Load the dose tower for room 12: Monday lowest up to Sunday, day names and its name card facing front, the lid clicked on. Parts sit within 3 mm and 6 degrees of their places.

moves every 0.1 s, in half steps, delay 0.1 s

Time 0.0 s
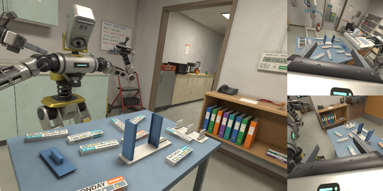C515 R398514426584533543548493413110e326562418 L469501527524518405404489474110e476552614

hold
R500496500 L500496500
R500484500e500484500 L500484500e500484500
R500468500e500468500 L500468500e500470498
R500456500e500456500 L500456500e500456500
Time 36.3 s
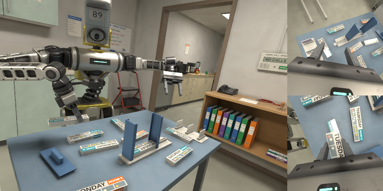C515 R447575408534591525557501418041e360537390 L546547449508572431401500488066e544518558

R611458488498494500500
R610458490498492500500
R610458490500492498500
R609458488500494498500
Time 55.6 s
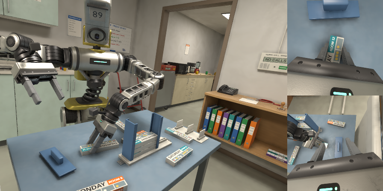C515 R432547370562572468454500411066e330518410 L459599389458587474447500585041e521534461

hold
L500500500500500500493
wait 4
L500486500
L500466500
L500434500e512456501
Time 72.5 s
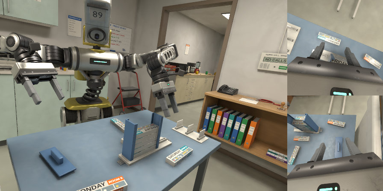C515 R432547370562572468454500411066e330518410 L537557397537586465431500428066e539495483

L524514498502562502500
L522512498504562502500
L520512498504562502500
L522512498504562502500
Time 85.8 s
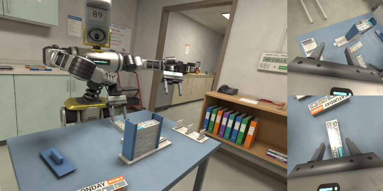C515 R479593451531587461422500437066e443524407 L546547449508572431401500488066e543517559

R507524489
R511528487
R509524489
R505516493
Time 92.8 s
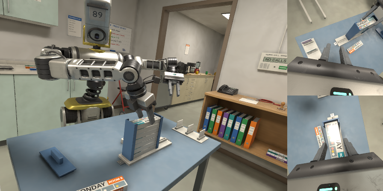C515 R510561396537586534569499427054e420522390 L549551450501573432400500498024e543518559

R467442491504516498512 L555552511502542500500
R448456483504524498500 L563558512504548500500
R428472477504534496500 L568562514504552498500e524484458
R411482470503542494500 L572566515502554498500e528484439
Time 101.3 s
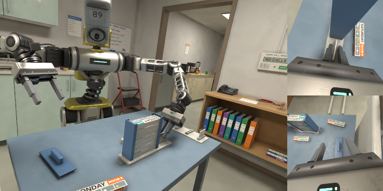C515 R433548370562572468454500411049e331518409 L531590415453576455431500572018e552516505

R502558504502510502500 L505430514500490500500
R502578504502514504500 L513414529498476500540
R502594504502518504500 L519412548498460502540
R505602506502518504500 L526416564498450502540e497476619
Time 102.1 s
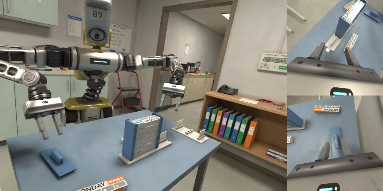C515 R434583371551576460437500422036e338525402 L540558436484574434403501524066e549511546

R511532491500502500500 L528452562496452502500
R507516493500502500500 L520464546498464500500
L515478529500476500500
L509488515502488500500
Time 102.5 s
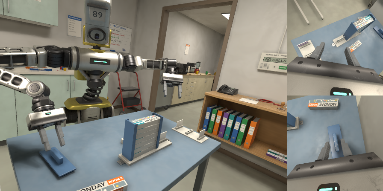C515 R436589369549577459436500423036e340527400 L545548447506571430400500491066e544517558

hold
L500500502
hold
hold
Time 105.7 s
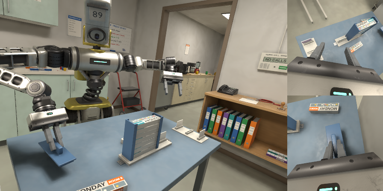C515 R439582366550577460437500422013e342525399 L545547449508572431401500488066e543517558

R523402508500486500500
R537416513500480500500
R552428517500472500500e530482475
R564438522500462500500e541480468
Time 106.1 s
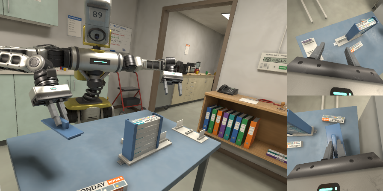C515 R446561369555577466447500415013e345521396 L545547449509572431401500488066e543517558

R577452529500454500500
R590464534500448500500
R596476535500442498500
R598484537500440498500
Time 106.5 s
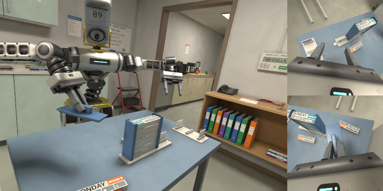C515 R463551375563577488481500402013e360519388 L545547449509572431401501488066e543517558

R598488537500440498500
R598488537500440500500
R596490537498440500500
R594490537498440500500
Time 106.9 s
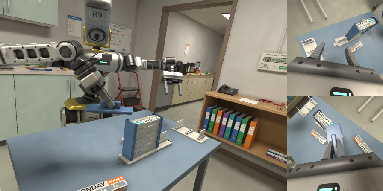C515 R485549383562577517526501404013e384520383 L545547449509572431401501488066e543517558

R590492536500442498500
R583498530500448498500
R562518522498460498500
R540532516498474498500
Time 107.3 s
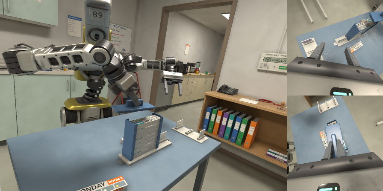C515 R503548391550576541563501422013e409521386 L546547449509572431401501488066e543517558

R519534506500486500500
R506524501
R502514500
R500506498
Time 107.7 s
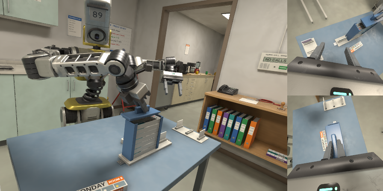C515 R507554392546577545570500429013e414524387 L545547449508572431401501488066e543517558

hold
hold
R500500500
hold
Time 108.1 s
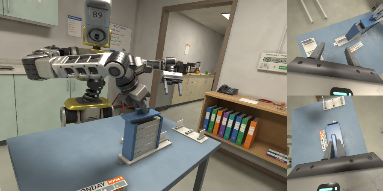C515 R507555392546577545570500429013e414524387 L545547449508572431401500488066e543517558

hold
hold
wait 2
R509502509
R518502516
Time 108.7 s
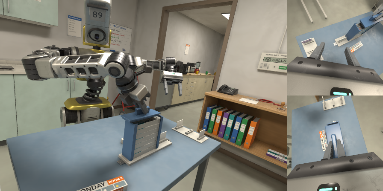C515 R508555393546576545570500428013e414524388 L545547449508572431401500488066e543517558

R520502518
R517502514
R511504509
R504508504
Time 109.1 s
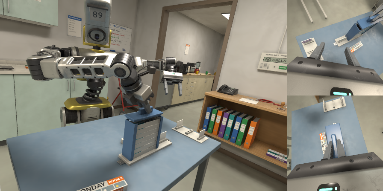C515 R511555396546577545570500429013e417524389 L545547449508572431401500488066e543517558

R500512500
R498512500
R500516500
R500518500
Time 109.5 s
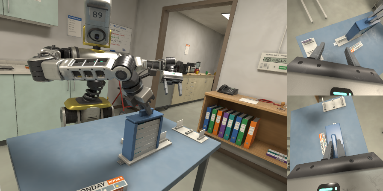C515 R512558396546577545570500428013e417526389 L545547449508572431401500488066e543517558

R500524500
R500532500
R500534500
hold
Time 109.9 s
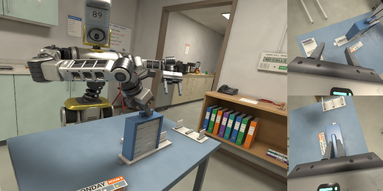C515 R512558396547576545570499428013e417526389 L545547449509572431401501488066e543517558

R500534500500500502500
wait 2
R500518500
R500506500
R500500500
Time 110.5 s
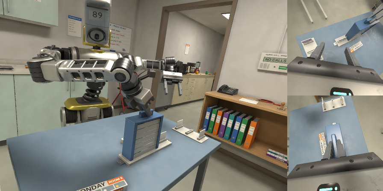C515 R512558396547576545570500428013e417526389 L545547449508572431401500488066e543518558

R500496500
hold
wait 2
R500496500500500502517
hold
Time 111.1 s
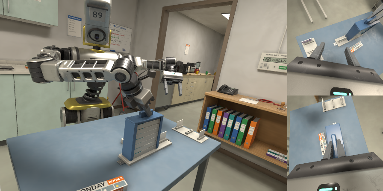C515 R512558396547576545570500428030e417526389 L545547449508572431401500488066e543517558

hold
hold
R498496500
R498484500 L500500500
R492470497500502500500
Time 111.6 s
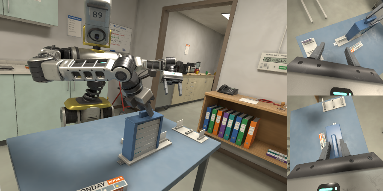C515 R511557396546576545570500428030e417525389 L545547449508572431401500488066e543517558

R477458494500506500500e469472487
R455456486500514498540e440476478 Le500500500
R428466479500520498540
R409474472502524498540
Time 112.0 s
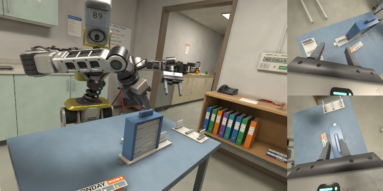C515 R502547393551576540562499422069e404520384 L546547449508572431401500488066e543517558

R401478471502526500531
R401474471502528500500
R403474471502526500500
R413476472500522500500
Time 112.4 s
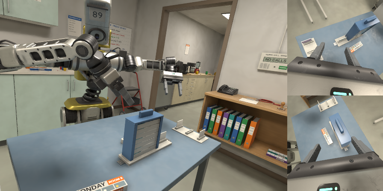C515 R483543388558575531547500412100e379519383 L545547449508572431401500488066e543517558

R428482479500520500500
R446486485500514500500
R465492489502508500500
R483496494502504500500
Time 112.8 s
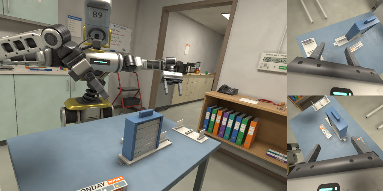C515 R468539383562575523535500406100e366519386 L545547449508572431401500488066e543517558

R494500499
hold
hold
hold
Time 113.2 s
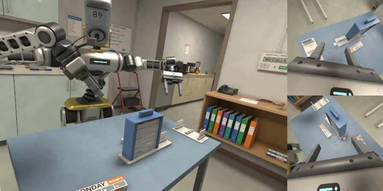C515 R467539383562575523534500406100e365519386 L545547449508572431401500488066e543517558

hold
hold
hold
hold
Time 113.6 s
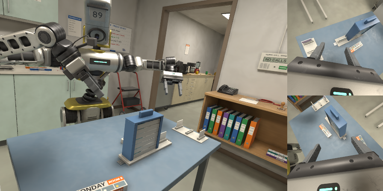C515 R467539383562575523534500406100e366519386 L545547449508572431401500488066e543517558

hold
hold
hold
hold
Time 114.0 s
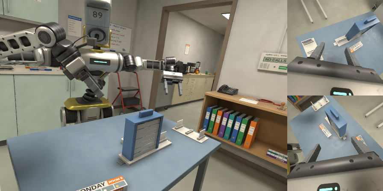C515 R467539383562575523534500406100e366519386 L545547449508572431401500488066e543517558

done
